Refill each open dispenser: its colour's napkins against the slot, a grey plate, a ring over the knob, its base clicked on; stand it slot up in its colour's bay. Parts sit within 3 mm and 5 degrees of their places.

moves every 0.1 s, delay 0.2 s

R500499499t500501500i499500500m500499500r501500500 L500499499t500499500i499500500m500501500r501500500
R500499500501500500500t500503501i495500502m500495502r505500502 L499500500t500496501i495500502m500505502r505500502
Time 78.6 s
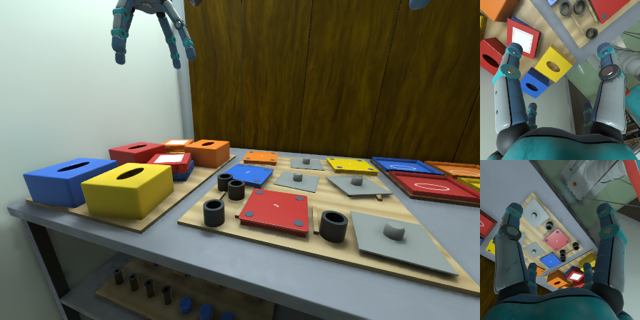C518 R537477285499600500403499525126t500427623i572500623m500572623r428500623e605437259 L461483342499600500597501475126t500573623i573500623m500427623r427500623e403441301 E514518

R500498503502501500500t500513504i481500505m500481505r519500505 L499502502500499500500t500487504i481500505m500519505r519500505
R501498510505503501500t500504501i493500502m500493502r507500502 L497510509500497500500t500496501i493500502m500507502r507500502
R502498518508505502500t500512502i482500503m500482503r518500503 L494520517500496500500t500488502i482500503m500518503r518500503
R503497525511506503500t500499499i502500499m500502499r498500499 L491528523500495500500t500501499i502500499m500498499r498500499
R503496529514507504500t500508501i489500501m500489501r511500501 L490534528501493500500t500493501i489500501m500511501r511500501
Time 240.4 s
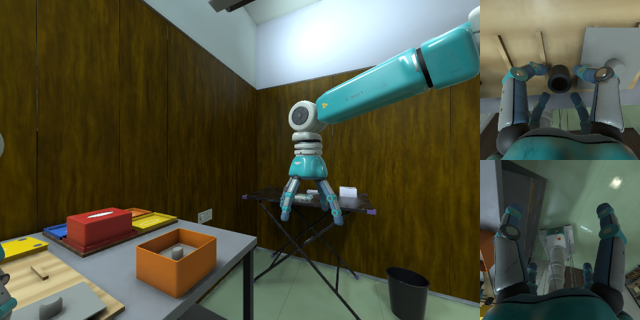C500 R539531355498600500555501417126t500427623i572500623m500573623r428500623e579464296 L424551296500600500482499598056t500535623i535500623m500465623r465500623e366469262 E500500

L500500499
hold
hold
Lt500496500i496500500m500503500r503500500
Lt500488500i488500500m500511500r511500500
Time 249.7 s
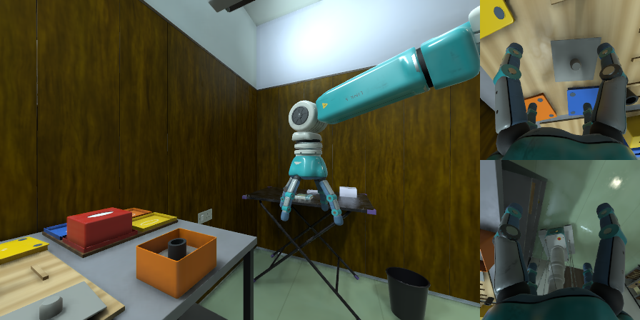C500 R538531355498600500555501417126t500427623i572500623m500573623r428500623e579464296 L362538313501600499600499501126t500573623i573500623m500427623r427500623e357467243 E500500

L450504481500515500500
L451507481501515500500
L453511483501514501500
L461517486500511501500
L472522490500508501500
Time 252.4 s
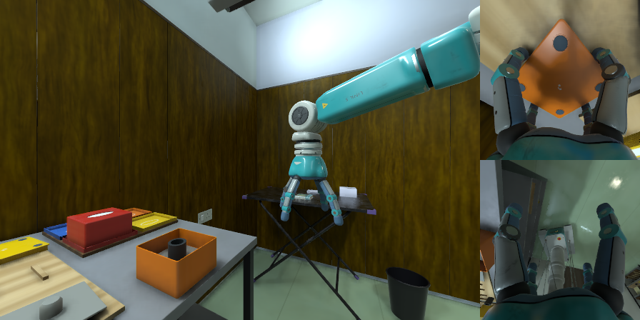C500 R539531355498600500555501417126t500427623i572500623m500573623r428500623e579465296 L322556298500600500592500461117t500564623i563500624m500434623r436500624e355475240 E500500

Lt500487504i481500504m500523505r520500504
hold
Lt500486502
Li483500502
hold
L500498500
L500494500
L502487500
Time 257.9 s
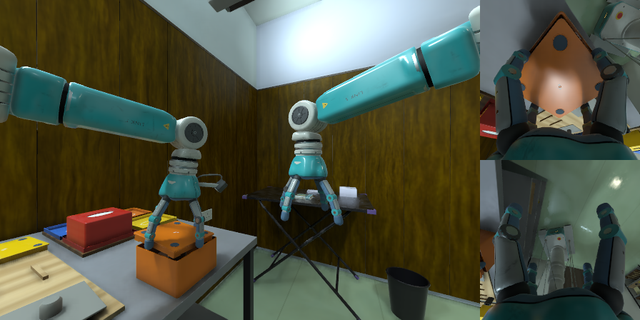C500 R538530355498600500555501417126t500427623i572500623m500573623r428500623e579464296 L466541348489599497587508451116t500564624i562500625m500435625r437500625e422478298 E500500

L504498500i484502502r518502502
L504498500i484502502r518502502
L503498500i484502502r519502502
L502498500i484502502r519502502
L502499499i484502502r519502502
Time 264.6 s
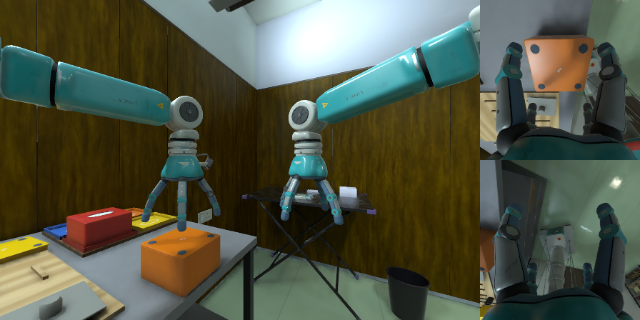C500 R539530355498600500555501417126t500427623i572500623m500573623r428500623e579464296 L469531349500600499596500527126t500573623i573500623m500427623r427500623e419473297 E500500

B499500530
R498498498 L498498498 B498501545
B498502556
R499499500 B498504564
L499499500 B498507568
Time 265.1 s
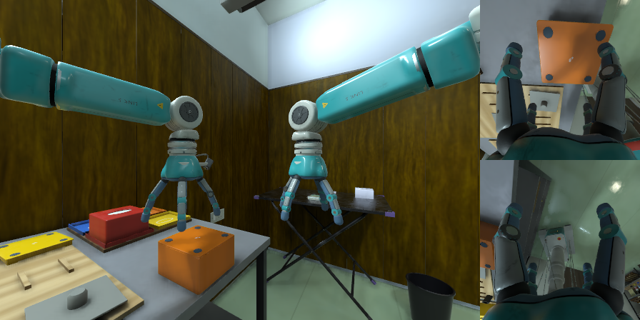C500 R538530355498600500555501417126t500427623i572500623m500573623r428500623e577465298 L469531349500600499596500527126t500573623i573500623m500427623r427500623e417473296 E500500

B497509567
R500499500 B497512564
B498515560
B499517549
B499520533
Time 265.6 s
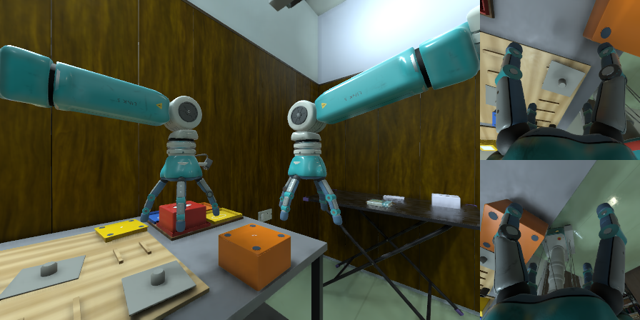C500 R538530356498600500555501417126t500427623i572500623m500573623r428500623e579465296 L469531349500600499596500526126t500573623i573500623m500427623r427500623e418473298 E500500

L502499500 B499521516
R502498498
L501497498
hold
hold
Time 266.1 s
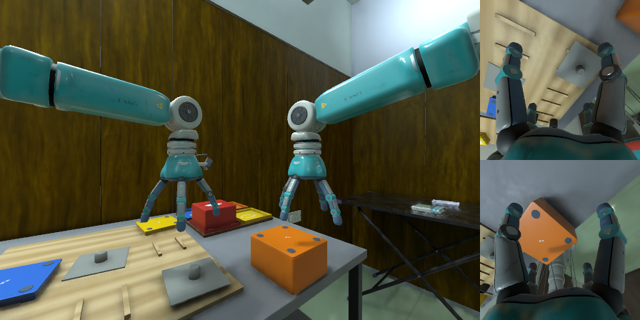C500 R538531355498600500555501417126t500427623i572500623m500573623r428500623e579464296 L469531349500600499596500526126t500573623i573500623m500427623r427500623e419473297 E500500

L500499499
R500498498
hold
hold
hold
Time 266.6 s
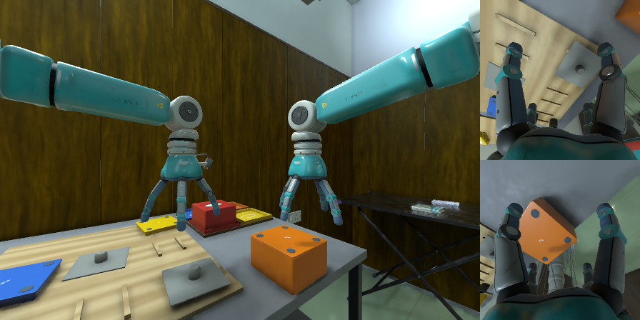C500 R538530355498600500555501417126t500427623i572500623m500573623r428500623e579464296 L469531349500600499596500526126t500573623i573500623m500427623r427500623e419473297 E500500

R497496498 B500500500
R493495497
R485500494500498499500
R479507491
R476514491501498499500
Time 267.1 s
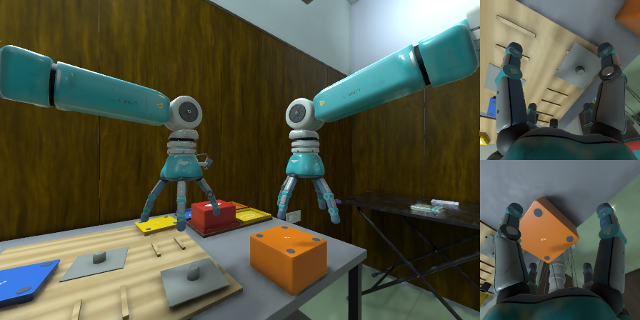C500 R536530355498600500555500417126t500427623i572500623m500573623r428500623e578464295 L469531349500600499596500527126t500573623i573500623m500427623r427500623e419473297 E500500

R480518494500498499500 L499499499
R488514496
R495508498
L500498499
hold
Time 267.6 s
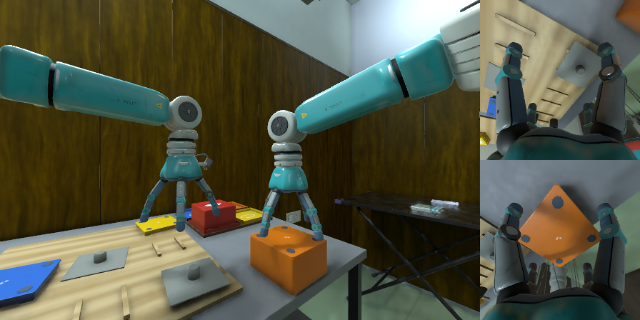C500 R527537351500600499558499419126t500427623i572500623m500573623r428500623e572467297 L469531349500600499596500526126t500573623i573500623m500427623r427500623e419473297 E500500

hold
R501498499 L501498499
hold
R501499499
hold
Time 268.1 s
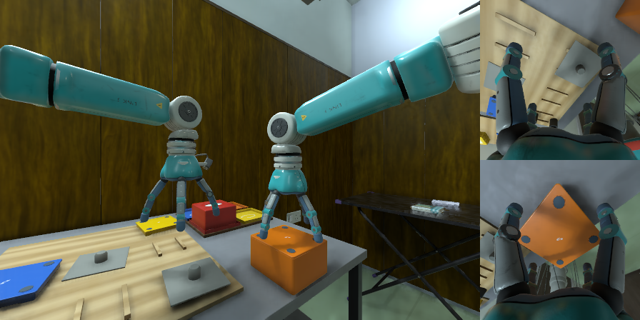C500 R527538352500600500558500419126t500427623i572500623m500573623r428500623e572468297 L469531349500600499596500526126t500573623i573500623m500427623r427500623e419473297 E500500

R500500498
R500502498
R500507498501499500500
R499510497
R500510497
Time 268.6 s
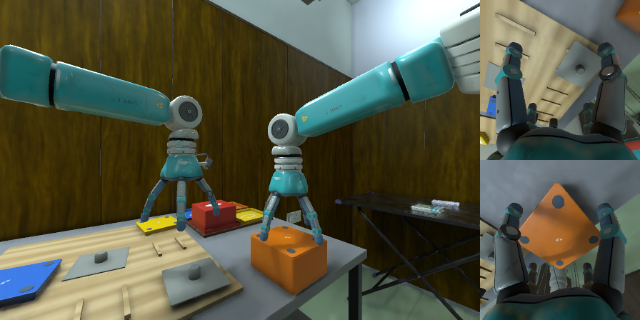C500 R527539351500600500558500419126t500427623i572500623m500573623r428500623e572468297 L469531349500600499596500527126t500573623i573500623m500427623r427500623e419473297 E500500

R500509499
R500506499
R500503499
hold
hold
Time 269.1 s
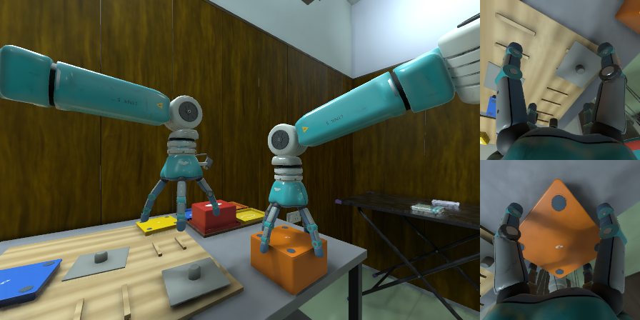C500 R526544351500600500559500419126t500427623i572500623m500573623r428500623e572471297 L469531349500600499596500526126t500573623i573500623m500427623r427500623e419473297 E500500

Rt500505500i496500500m500496500r504500500
Rt500512500i489500500m500488500r512500500
Rt500512500i489500500
hold
Rt500512503i483500503m500480504r518500504
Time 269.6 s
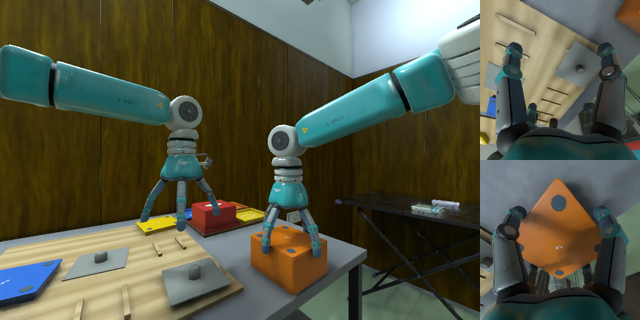C500 R526545351500600500559500419118t500434623i565500624m500566624r435500624e572471297 L469531349500600499596500526126t500573623i573500623m500427623r427500623e419473297 E500500

R500498499t500528503i459500500m500455501r543500501
Rt500541500i442500492m500438492r560500492
hold
Rt500541498r559500490 L500499500
hold
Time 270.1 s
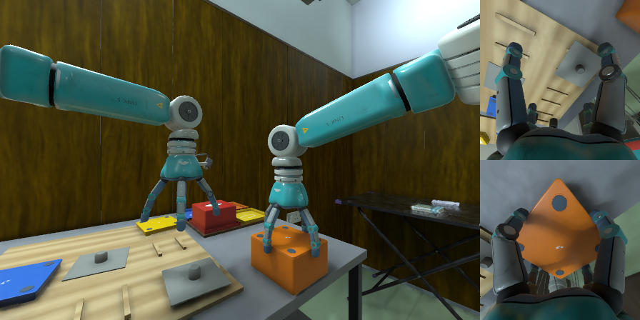C500 R527545351500600500559500419114t500436624i561500625m500564624r437500625e572471298 L469531349500600499596500526126t500573623i573500623m500427623r427500623e419473297 E500500

hold
R500494499m500439490
R500488499499500501500 L500497499
R500474500498500503500 L501492498500500499500
R501462499497500505500 L501484496500501497500
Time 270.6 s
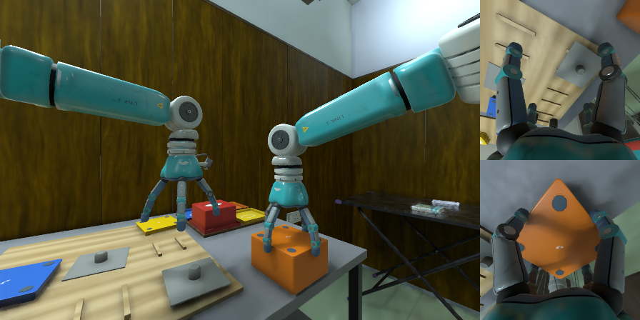C500 R527544351500600500559500419114t500436624i561500625m500564624r438500625e573471297 L469531349500600499596500526126t500573623i573500623m500427623r427500623e419473297 E500500

R500458499494500508500 L502472494500501492500
R501463500491500512500 L504463491501502488500
R501468500490500514500 L506466489501503484500
R501471500490500515500 L506472487500503482500
R501472500490500515500 L506476487500503481500
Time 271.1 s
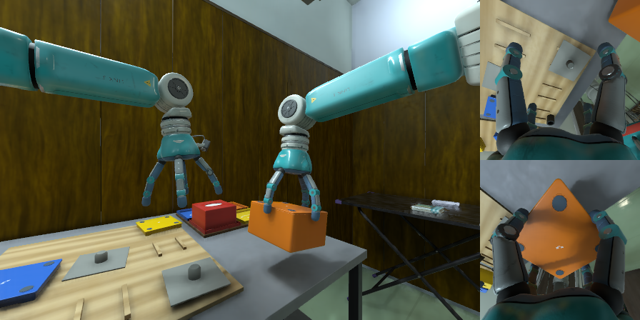C500 R527524351482597487559500419114t500436624i561500625m500564624r438500625e576466296 L471517346518598500596483523126t500573623i573500623m500427623r427500623e411468295 E500500

R501473500489500514500 L506477487501503481500
R500473498489501514500 L507478487501503481500
R499473495490502515500 L506477487501503481500
R498474492490504515500 L507477486502503481500
R497475489491506514500 L507478486502503481500
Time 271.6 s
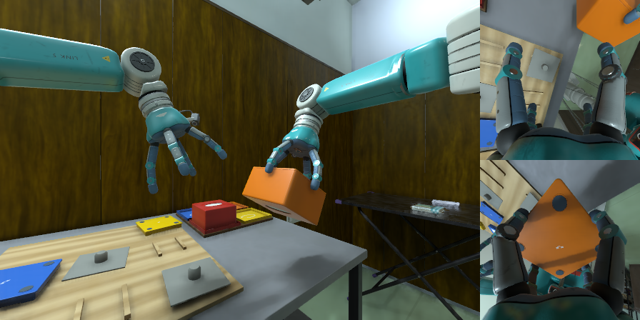C500 R526511350458586470558500418114t500436624i561500625m500564624r438500625e573469297 L475506340548588499586453518126t500573623i573500623m500427623r427500623e400470291 E500500

R495475485491508514500 L507478487502502481500
R495476483492509514500 L507478487502502481500
R494477481493510514500 L507478486502502481500
R493477480493510514500e541498487 L506478487503502481500
R494477480493510515500e537500488 L507478487503502481500
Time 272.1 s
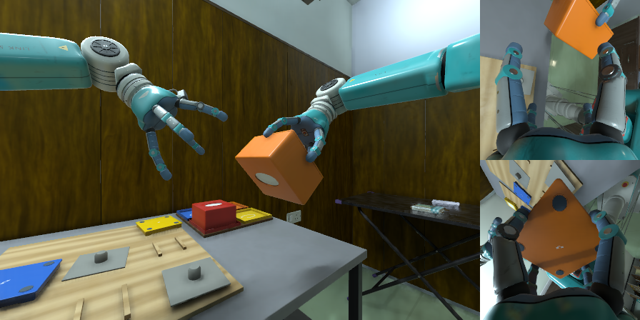C500 R523498343433566466546500411114t500436624i561500625m500564624r438500625e585469296 L480494333576565500565425512126t500573623i573500623m500427623r427500623e389477286 E500500

R494477481494510515500 L507478487503502481500
R494478481495511515500 L507479487503502481500
R493478480495511515500 L507479487503501481500
R493477480496510515500m499438490 L508478486503501481500
R493477481497510515500 L508479486503501481500
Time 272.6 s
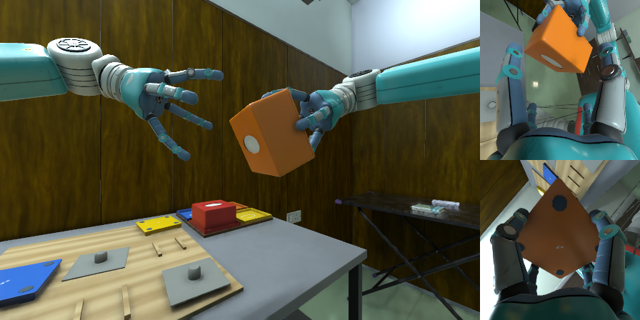C500 R519486334412541475527500404114t500436624i561500625m500564624r438500625e606470288 L484482327594534500534406506126t500573623i573500623m500427623r427500623e383486283 E500500

R493477481498510516500 L508481487503501483500
R493478480498510516500 L507483489503501485500
R493479481499510515500 L504487493502500489500
R494481483499509513500 L502492496501500494500
R496486488499506509500
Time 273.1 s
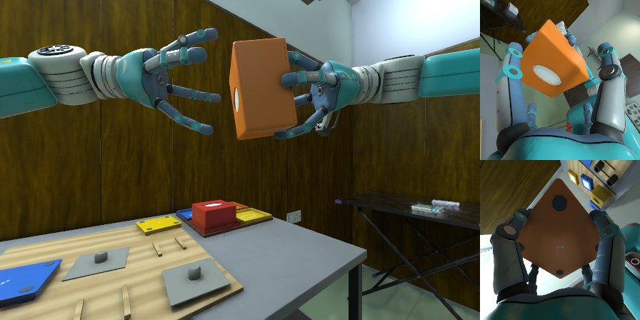C500 R515474324401512492508500400114t500436624i561500625m500564624r438500625e620475279 L488472321600503499503400500126t500573623i573500623m500427623r427500623e383498281 E500500

R498492494500503505500
R499496498
hold
hold
R500498498500500501500m499438490
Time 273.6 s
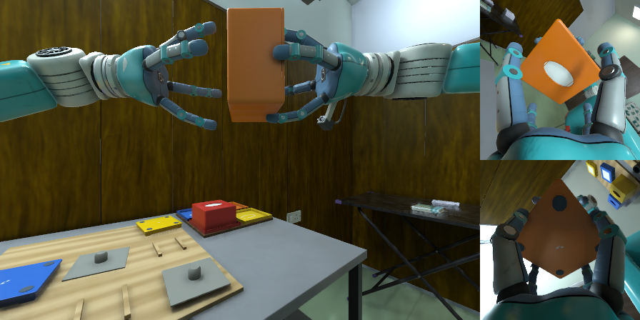C500 R513469320400501500500500400114t500436624i561500625m500564624r438500625e624478276 L489470320600500499500400500126t500573623i573500623m500427623r427500623e384501281 E500500

Rm499438490
Rm499438490
Rm499438489
Rm499438489
Rm499438489
